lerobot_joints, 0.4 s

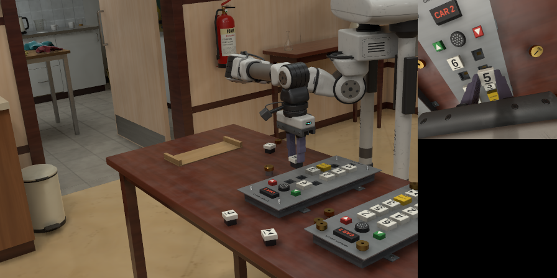R joints 7 103 -79 117 -73 94 -93, 491 335 95, 0 -1 -100, 41 -91 1, 29. Torso joints 570. Base. Camera 781 1646 585, -4 -95 -30, -99 7 -8
{"j1.pos": 7.1, "j2.pos": 103.0, "j3.pos": -79.4, "j4.pos": 116.8, "j5.pos": -73.3, "j6.pos": 93.9, "j7.pos": -92.6, "grip.pos": 26, "t1.pos": 569.9, "forward.pos": 0.0, "left.pos": 0.0, "turn_left.pos": 0.0}

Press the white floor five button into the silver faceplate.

{"j1.pos": 5.6, "j2.pos": 101.4, "j3.pos": -81.4, "j4.pos": 118.6, "j5.pos": -75.6, "j6.pos": 92.4, "j7.pos": -94.9, "grip.pos": 17, "t1.pos": 569.9, "forward.pos": -0.1, "left.pos": -0.2, "turn_left.pos": 0.0}
